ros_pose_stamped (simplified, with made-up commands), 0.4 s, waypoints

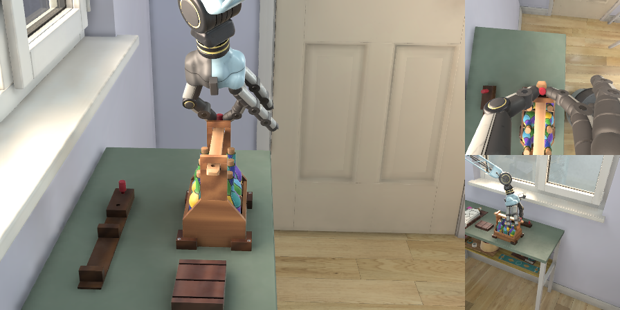R 693 -287 199, -3 -43 -90, -100 -2 4, 10, tips 0 -18 174, 30 99 175, 0 15 178, -30 106 171. Base. Camera 604 906 670, 5 -90 -42, -100 -5 1
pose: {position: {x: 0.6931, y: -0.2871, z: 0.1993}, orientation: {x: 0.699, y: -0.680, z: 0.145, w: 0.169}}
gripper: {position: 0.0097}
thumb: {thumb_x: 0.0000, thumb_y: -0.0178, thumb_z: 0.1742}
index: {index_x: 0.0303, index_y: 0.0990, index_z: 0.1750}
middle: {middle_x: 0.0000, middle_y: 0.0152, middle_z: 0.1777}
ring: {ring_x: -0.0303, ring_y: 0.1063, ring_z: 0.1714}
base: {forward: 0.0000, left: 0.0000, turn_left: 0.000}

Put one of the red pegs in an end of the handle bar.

pose: {position: {x: 0.6935, y: -0.2854, z: 0.1963}, orientation: {x: 0.700, y: -0.680, z: 0.139, w: 0.168}}
gripper: {position: 0.0156}
thumb: {thumb_x: 0.0000, thumb_y: -0.0221, thumb_z: 0.1741}
index: {index_x: 0.0303, index_y: 0.0988, index_z: 0.1751}
middle: {middle_x: 0.0000, middle_y: 0.0185, middle_z: 0.1767}
ring: {ring_x: -0.0303, ring_y: 0.1077, ring_z: 0.1712}
base: {forward: 0.0004, left: 0.0000, turn_left: 0.000}
